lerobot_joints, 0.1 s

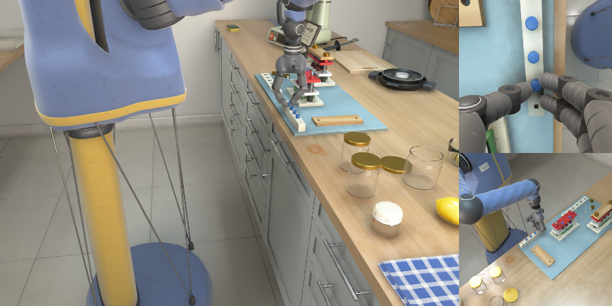R joints 109 31 -120 128 -64 0 25, 576 -117 981, 0 0 -100, -92 38 0, 8, tips 0 -16 176, 15 14 177, -15 16 178. Torso joints 776. Base. Camera -206 -1273 1518, 37 79 -48, 91 -42 0
{"j1.pos": 109.0, "j2.pos": 31.3, "j3.pos": -120.5, "j4.pos": 128.2, "j5.pos": -64.3, "j6.pos": 0.2, "j7.pos": 25.2, "grip.pos": 5, "thumb_x.pos": 0.0, "thumb_y.pos": -15.5, "thumb_z.pos": 175.5, "index_x.pos": 15.2, "index_y.pos": 13.8, "index_z.pos": 177.5, "middle_x.pos": -15.2, "middle_y.pos": 16.2, "middle_z.pos": 178.1, "t1.pos": 776.4, "forward.pos": 0.0, "left.pos": 0.0, "turn_left.pos": 0.0}

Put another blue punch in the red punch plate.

{"j1.pos": 109.0, "j2.pos": 31.3, "j3.pos": -120.5, "j4.pos": 128.2, "j5.pos": -64.3, "j6.pos": 0.2, "j7.pos": 25.3, "grip.pos": 0, "thumb_x.pos": 0.0, "thumb_y.pos": -13.3, "thumb_z.pos": 174.5, "index_x.pos": 15.2, "index_y.pos": 11.1, "index_z.pos": 176.4, "middle_x.pos": -15.2, "middle_y.pos": 11.9, "middle_z.pos": 176.0, "t1.pos": 776.4, "forward.pos": 0.1, "left.pos": 0.0, "turn_left.pos": 0.0}
